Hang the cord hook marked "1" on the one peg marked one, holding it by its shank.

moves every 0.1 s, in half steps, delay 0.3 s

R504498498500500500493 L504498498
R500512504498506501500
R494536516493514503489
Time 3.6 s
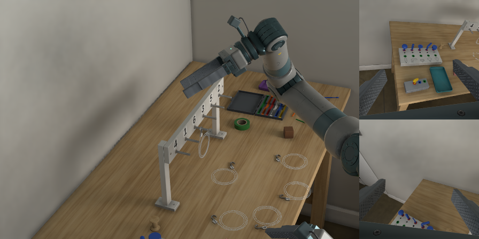C533 R493708590414545477494535594128e573744652 L527736463444557560551467579128e565756361

R488566527487522506500
R484590539482528508488
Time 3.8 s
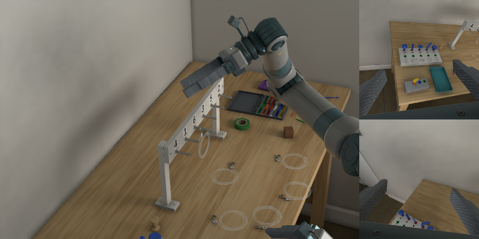C533 R493708590413545478494535594121e573744652 L527736463444557560551467579128e565756361

R486602548476530510500
R492606556473528514489e497694427
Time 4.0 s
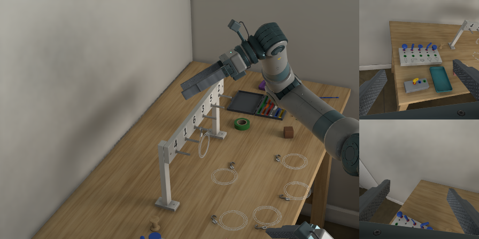C533 R492712591412543481498537593110e572748652 L528736463444557560551467579128e565756361

R502604560471526515500
R513600566470522515488
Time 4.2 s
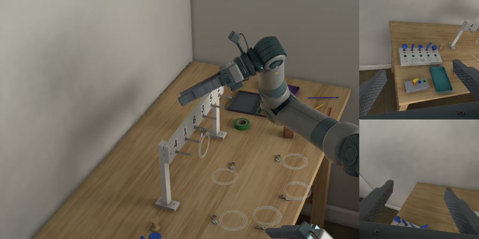C533 R490721595409540486505543590098e568761648 L527736463444557560551467579128e565756361

R528596571472518510500
R540596572477516501489
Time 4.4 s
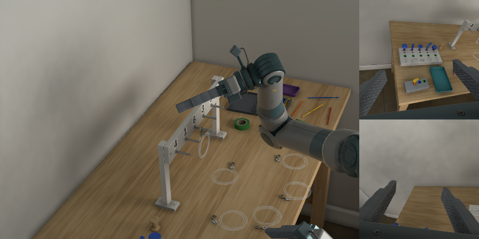C533 R489731601407535490510551585087e567779642 L527736463444557560551467579128e565756361

R553594573484516489500
R562592571495516478489
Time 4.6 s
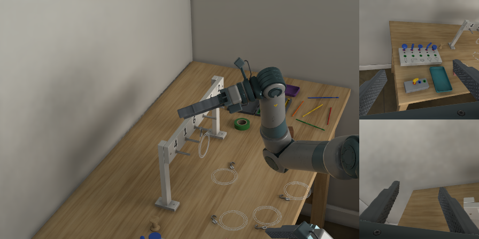C533 R490740607405529493513560579075e570797633 L528736463444557560551467579128e565756361

R568590571506516473500
R570590572515516469488
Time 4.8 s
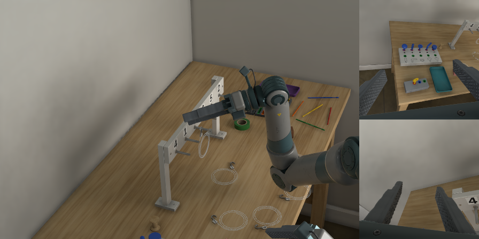C533 R494749613404529495516566574064e575810625 L528736463444557560551467579128e565756361

R565592574520518476500e608522503
R558590577521518484495e624534485
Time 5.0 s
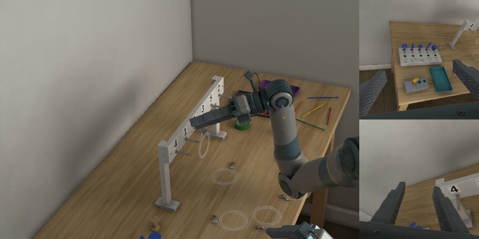C533 R500758620406535499524565572053e581816622 L528736463444557560551467579128e565756361

R548586581519518498500e618556446
R539582584516516513500e595574407
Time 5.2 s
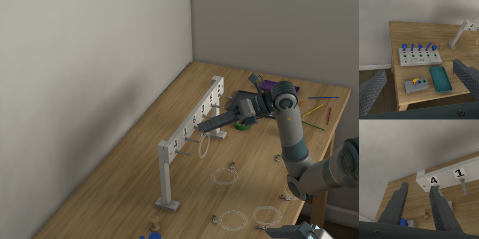C533 R506767627410544506533559574041e588818622 L528736463444557560551467579128e565756361

R530582585510514524500
R526580585507514532500
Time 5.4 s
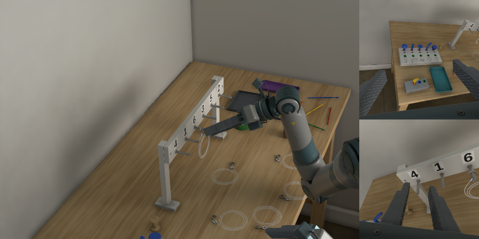C533 R511775634413546514540553575036e599821621 L527736463444557560551467579128e565756361

R523570577505512533500
R516556563504510529500
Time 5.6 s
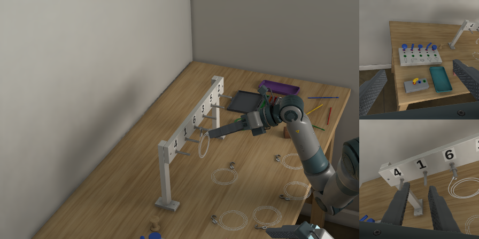C533 R514783642411542520541551576036e609827614 L528736463444557560551467579128e565756361

R511534541502508521500
R506516519
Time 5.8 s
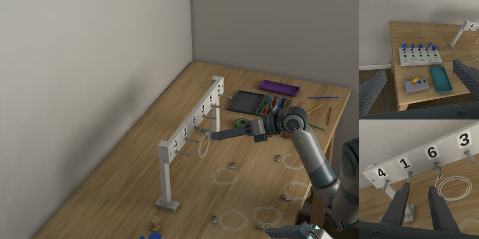C533 R516790650408532523538554575036e615834602 L527736463444557560551467579128e565756361

R502502506500502504500
hold
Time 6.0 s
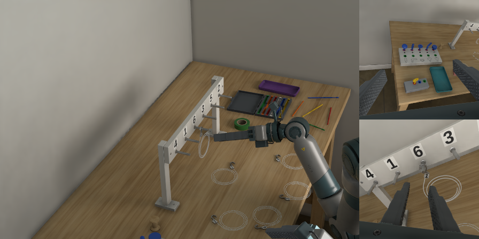C533 R517795655407524526535556575036e618839593 L528736463444557560551467579128e565756361

hold
hold
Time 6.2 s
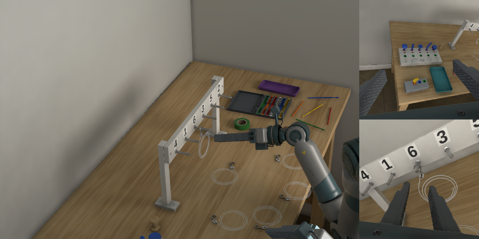C533 R518797657406521527535557575036e618840589 L527736463444557560551467579128e565756361

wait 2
R504496498
hold
R504496498
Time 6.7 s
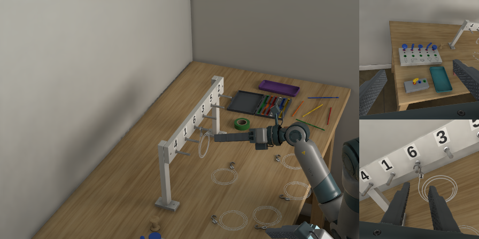C533 R517797657406521527535557574036e618840589 L528736463444557560551467579128e565756361

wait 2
R491502504500500500496
R476506510500500500488
R459510516502500499500
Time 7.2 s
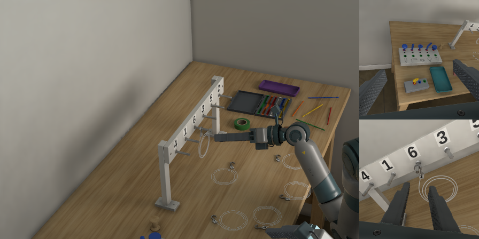C533 R518796656406521527535557574036e618840589 L528736463444557560551467579128e565756361

R451512517
R453508518
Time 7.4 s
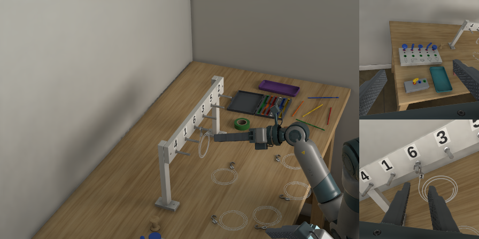C533 R517797657406521527535557574024e618840589 L528736463444557560551467579128e565756361

R460506518502500499500
R468502516
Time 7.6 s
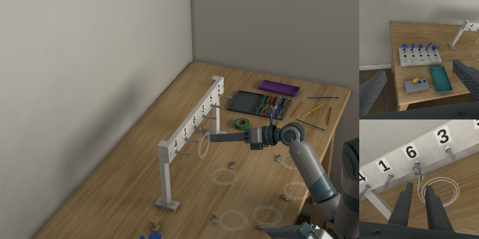C533 R512798659406522527535557575024e615840590 L528736463444557560551467579128e565756361

R472498512
R483496507
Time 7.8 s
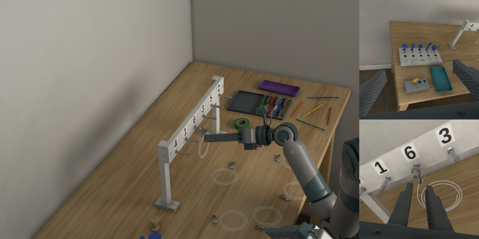C533 R508799660406521527535556575024e611840591 L527736463444557560551467579128e565756361

hold
R500498500
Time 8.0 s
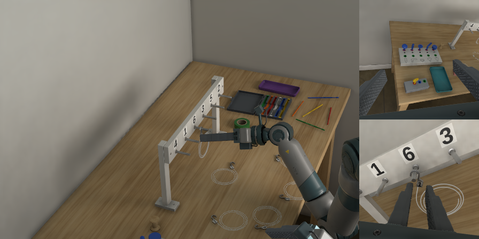C533 R505799662406522527535556575024e609839592 L527736463444557560551467579128e565756361

R502498499501500502476
hold
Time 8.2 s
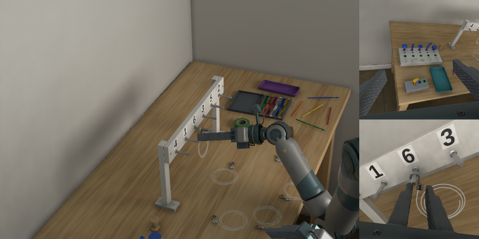C533 R503799663406522528535556575024e607839593 L527736463444557560551467579128e565756361

hold
hold
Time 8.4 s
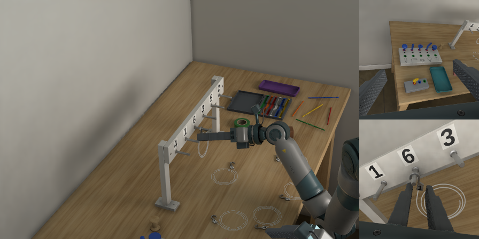C533 R503799663406522528535556575024e607839593 L528736463444557560551467579128e565756361

hold
hold
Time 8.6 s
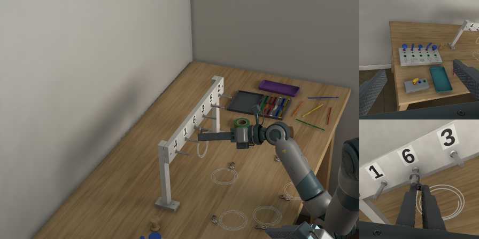C533 R503799663406521528535556575011e607839593 L528736463444557560551467579128e565756361

R504496500
R510494498
R530492489
R551494478
R564494466
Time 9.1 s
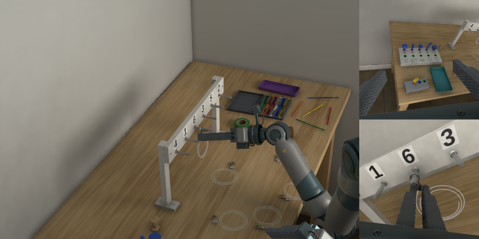C533 R503799663406521528535556575011e607839593 L528736463444557560551467579128e565756361

R557496456
R526498434
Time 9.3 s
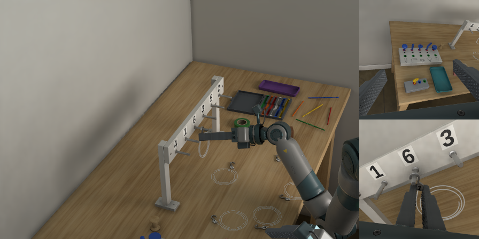C533 R504799662406521528535556575011e608839593 L527736463444557560551467579128e565756361

R493498414
R473496412
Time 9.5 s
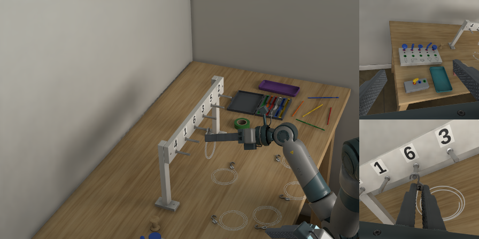C533 R510799659406521528535556575011e613840590 L527736463444557560551467579128e565756361

R469496424
R480496454
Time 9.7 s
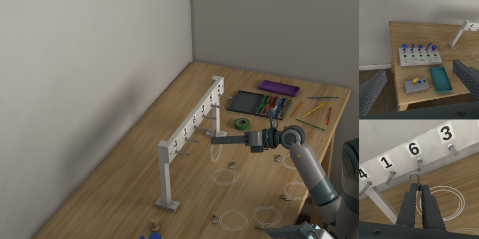C533 R514799654406521528535556575011e616841586 L528736463444557560551467579128e565756361

hold
hold
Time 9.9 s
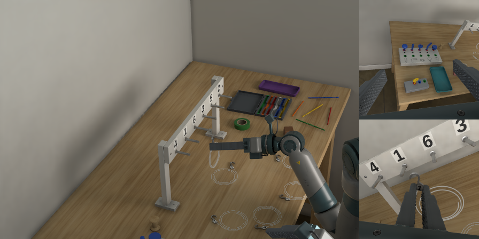C533 R511799646406521528535556575011e614843580 L527736463444557560551467579128e565756361

hold
hold
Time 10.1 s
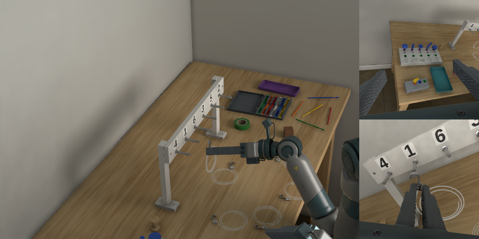C533 R509798640406521528535556575011e611844577 L527736462444557560551467579128e565756361

R485500506
R469502514
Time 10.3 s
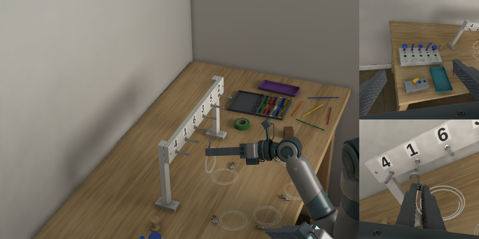C533 R509798640406521528535556575011e611844576 L528736463444557560551467579128e565756361

R458502518
R457500521
